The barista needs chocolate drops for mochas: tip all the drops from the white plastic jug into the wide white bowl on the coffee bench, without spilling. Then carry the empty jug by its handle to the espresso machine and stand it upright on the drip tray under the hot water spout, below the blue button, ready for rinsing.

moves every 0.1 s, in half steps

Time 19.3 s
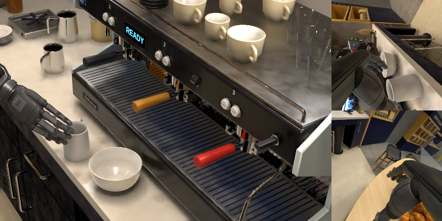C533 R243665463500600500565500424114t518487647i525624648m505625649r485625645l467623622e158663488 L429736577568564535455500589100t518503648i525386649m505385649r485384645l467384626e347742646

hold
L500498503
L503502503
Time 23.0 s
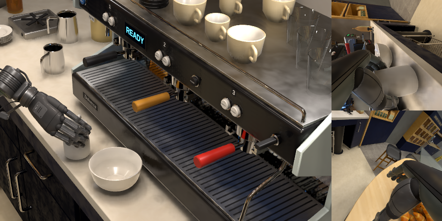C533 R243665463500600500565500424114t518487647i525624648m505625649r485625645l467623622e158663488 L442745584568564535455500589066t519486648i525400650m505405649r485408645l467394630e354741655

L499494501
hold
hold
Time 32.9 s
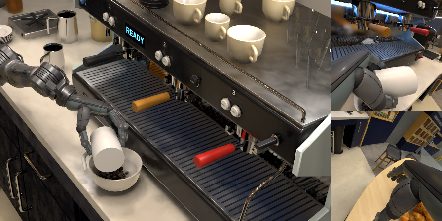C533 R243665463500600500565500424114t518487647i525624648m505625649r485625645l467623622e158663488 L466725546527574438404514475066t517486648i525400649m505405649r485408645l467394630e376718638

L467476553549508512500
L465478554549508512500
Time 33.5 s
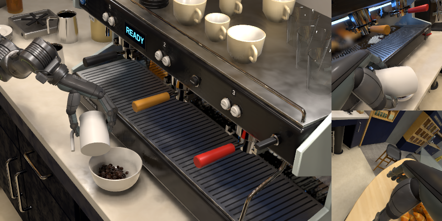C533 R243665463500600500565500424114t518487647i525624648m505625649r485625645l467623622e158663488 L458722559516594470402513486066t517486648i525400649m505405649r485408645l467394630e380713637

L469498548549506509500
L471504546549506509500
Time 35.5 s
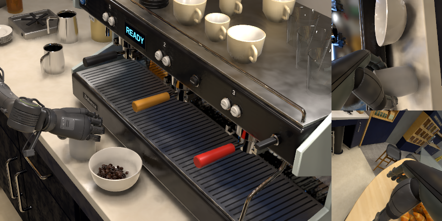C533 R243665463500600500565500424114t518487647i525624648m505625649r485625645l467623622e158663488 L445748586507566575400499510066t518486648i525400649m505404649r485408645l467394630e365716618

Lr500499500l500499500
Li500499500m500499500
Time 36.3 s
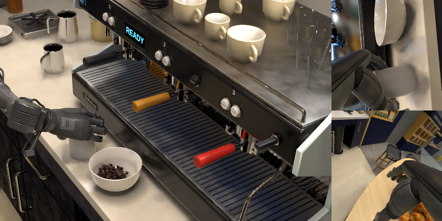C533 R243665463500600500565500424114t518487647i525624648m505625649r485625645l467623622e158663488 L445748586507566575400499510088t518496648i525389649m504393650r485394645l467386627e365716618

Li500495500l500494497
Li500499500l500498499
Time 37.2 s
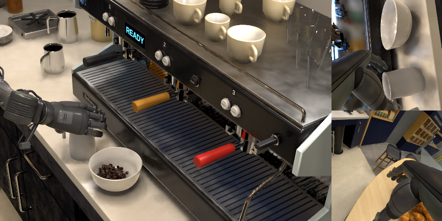C533 R243665462500600500565500424114t518487647i525624648m505625649r485625645l467623622e158663488 L445738583511566574401498517098t518502648i525387649m504386650r485386645l467384626e366715617

L499424528497542511500
L497444538497546508500
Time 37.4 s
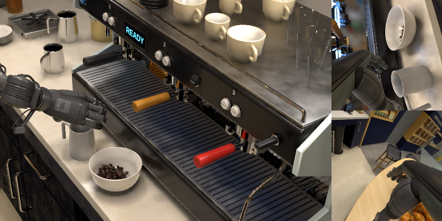C533 R243665463500600500565500424114t518487647i525624648m505625649r485625645l467623622e158663488 L445731584518567572404495528098t518502648i525387649m504386650r485386645l467385626e367717622

L499456540497546506500t500498500
L494468535497548503500t500495500i500504500m500503500r500504500l500502501
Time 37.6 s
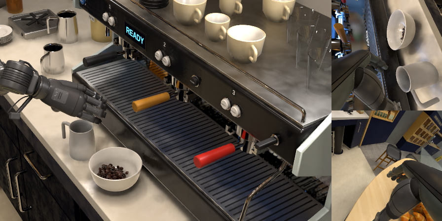C533 R243665463500600500565500424114t518487647i525624648m505625649r485625645l467623622e158663488 L446727587526568568409493542098t518502648i525387649m504386650r485386645l467385626e368720628

L493474531497548500500t500492500i500507500m500507500r500507500l500505502
L490480528497548497500t500490500i500510500m500510500r500510500l501508503
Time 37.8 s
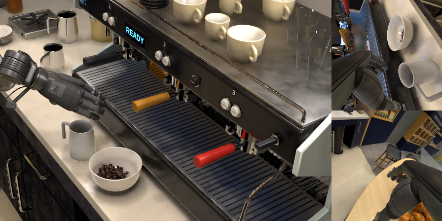C533 R243665463500600500565500424114t518487647i525624648m505625649r485625645l467623622e158663488 L446725589536569563416494554090t518497648i525391649m504389650r485390645l467387627e369724635

L491484525497546494500t500489500i500510500m500511500r500511500l501509503
L488490522496546493500t500489500i500510500m500511500r500511500l500509501
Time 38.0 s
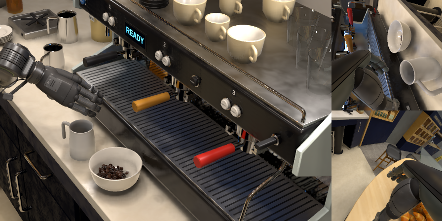C533 R243665463500600500565500424114t518487647i525624648m505625649r485625645l467623622e158663488 L445724591543569559422495563080t518492648i525396649m504395650r485395645l467391629e369726642

L487494521495546491500t500489500i500510500m500510500r500511500l500510500
L482498516496546490500t500490500i500511500m500510500r500510500l500509500
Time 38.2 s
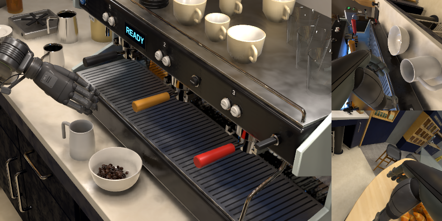C533 R243665463500600500565500424114t518487647i525624648m505625649r485625645l467623622e158663488 L445723592552568551432497573066t518485648i525402649m505402650r485402645l467398630e368729649

L481502515495546488500t500491500i500511500m500511500r500510500l500509500
L478506512495546488500t500491500i500511500m500511499r500511500l500510500
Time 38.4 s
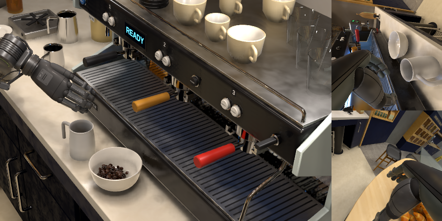C533 R243665463500600500565500424114t518487647i525624648m505625649r485625645l467623622e158663488 L443722593563566541445501583050t518478648i525411649m505410650r485410645l467406630e368731657

L476510512493546487500t500491500i500506500m500506500r500505500l500511500
L471514513493546487500t500498500i500505500m500505500r500505500l500504500
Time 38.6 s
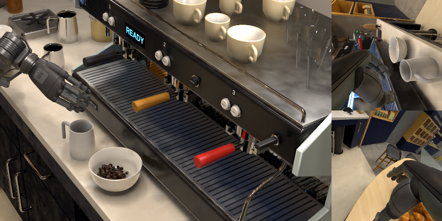C533 R243665463500600500565500424114t518487647i525624648m505625649r485625645l467623622e158663488 L442723593570564531457504590038t518472648i525417649m505416649r485416645l467413630e367733665

L467520514493546487500t500497500i500502500m500503500l500503500
L464524520493544487500i500503499m500502499
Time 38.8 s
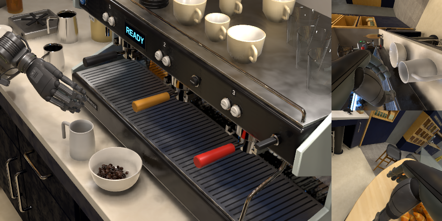C533 R243665463500600500565500424114t518487647i525624648m505625649r485625645l467623622e158663488 L440724593575562523466506594036t518471648i525419649m505417649r485417645l467415630e365735674

L458530523493544487500t500501500i500501500m500501500l500501500
L455534528492546486500t500499500i500499500r500499500
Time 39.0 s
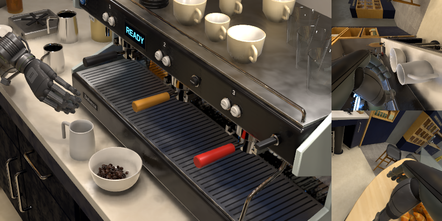C533 R243665463500600500565500424114t518487647i525624648m505625649r485625645l467623622e158663488 L436726594581558509482509598033t518470648i525420649m505419649r485419645l467416630e363736683

L452538531493546484500i500499500r499500500l500501500
L451540538496546484500r499500500
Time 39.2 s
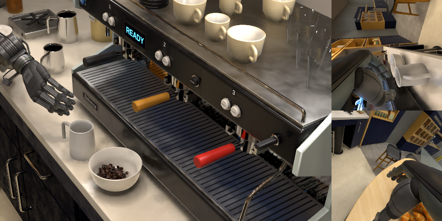C533 R243665463500600500565500424114t518487647i525624648m505625649r485625645l467623622e158663488 L432729596584554497496511599033t518470648i525419649m505419649r485418645l467416630e359736694

L449542542499544482500r500501500
L449544545501544480500
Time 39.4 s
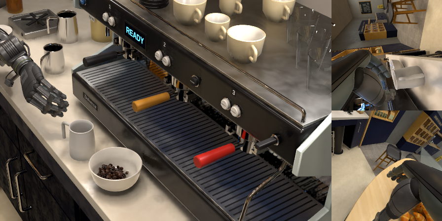C533 R243665463500600500565500424114t518487647i525624648m505625649r485625645l467623622e158663488 L428732598586550486510511599033t518470648i525419649m505419649r485419645l467416630e356736704

L450544546502544479500
L456544544505542479500
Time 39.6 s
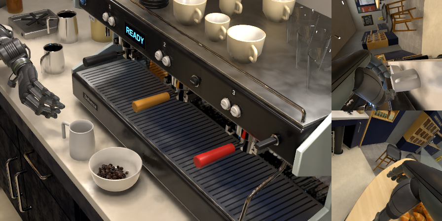C533 R243665463500600500565500424114t518487647i525624648m505625649r485625645l467623622e159663488 L424735601586544475523509597033t518469648i525419649m505419649r485419645l467416630e352734713

L465544541506542480500
L476540530506538483500
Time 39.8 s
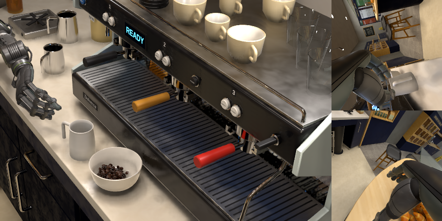C533 R243665463500600500565500424114t518487647i525624648m505625649r485625645l467623622e159663488 L420739604585540466535505593033t518469648i525419649m505419649r485419645l467416630e349732721

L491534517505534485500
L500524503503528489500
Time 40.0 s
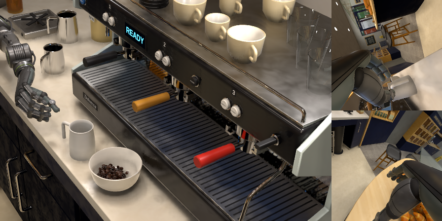C533 R243665463500600500565500424114t518487647i525624648m505625649r485625645l467623622e159663487 L418742605583536457545502589033t518469648i525419649m505419649r485419645l467416630e348730725

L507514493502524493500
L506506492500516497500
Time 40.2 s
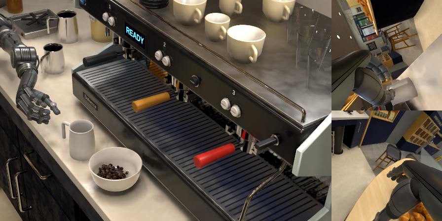C533 R243665463500600500565500424114t518487647i525624648m505625649r485625645l467623622e159663487 L418743605581534453550500586033t518469648i525419649m505419649r485419645l467416630e350729725

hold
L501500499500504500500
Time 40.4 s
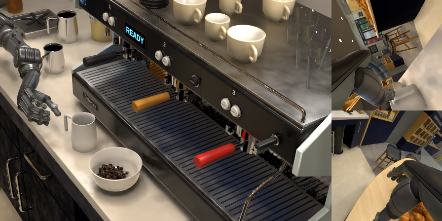C533 R243665463500600500565500424114t518487647i525624648m505625649r485625645l467623622e159663487 L419744604579534449555500584033t518469648i525419649m505419649r485419645l467416630e351729725

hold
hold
